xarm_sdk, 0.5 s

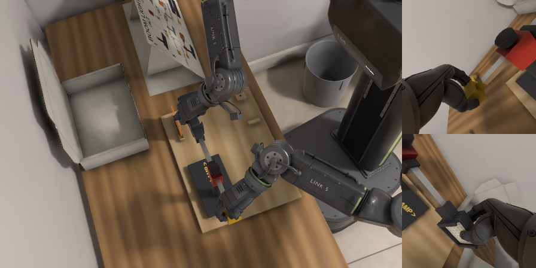R 561 -113 194, -5 -30 -95, 99 -14 0, 21, tips 12 22 104, 19 55 105, 4 55 105, -8 35 47, -18 35 43. L 603 167 184, 21 22 -95, -97 12 -19, 29, tips 13 -17 104, 20 -58 105, 5 -59 105, -8 -36 47, -19 -35 42. Base. Camera 769 477 1289, -17 -43 -89, -87 49 -7
right.set_servo_cartesian([561.4, -113.2, 194.5, -179.8, 17.6, 82.1])
right.set_gripper_position(218)
right.move_thumb(12.2, 22.0, 104.0)
right.move_index(19.3, 55.2, 105.5)
right.move_middle(4.4, 55.4, 104.7)
right.move_ring(-8.1, 35.4, 46.8)
right.move_little(-18.1, 34.9, 42.6)
left.set_servo_cartesian([602.5, 167.3, 183.7, -168.8, 14.0, -94.4])
left.set_gripper_position(309)
left.move_thumb(12.5, -16.9, 104.2)
left.move_index(19.5, -58.5, 105.4)
left.move_middle(4.8, -59.1, 105.4)
left.move_ring(-8.2, -35.9, 47.2)
left.move_little(-18.6, -35.4, 42.4)
base.move(0.0, 0.0, 0.0)

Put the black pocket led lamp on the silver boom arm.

right.set_servo_cartesian([562.1, -103.5, 195.6, -179.5, 17.4, 82.1])
right.set_gripper_position(60)
right.move_thumb(14.8, 42.7, 97.1)
right.move_index(18.0, 43.7, 102.1)
right.move_middle(4.3, 45.8, 100.9)
right.move_ring(-8.1, 35.6, 46.6)
right.move_little(-17.9, 35.0, 42.6)
left.set_servo_cartesian([602.3, 167.4, 184.8, -168.8, 14.0, -94.4])
left.set_gripper_position(156)
left.move_thumb(13.8, -38.9, 98.2)
left.move_index(18.7, -49.1, 102.2)
left.move_middle(4.9, -48.8, 101.4)
left.move_ring(-8.3, -35.2, 47.0)
left.move_little(-18.3, -35.5, 42.3)
base.move(-0.1, -0.1, 0.0)
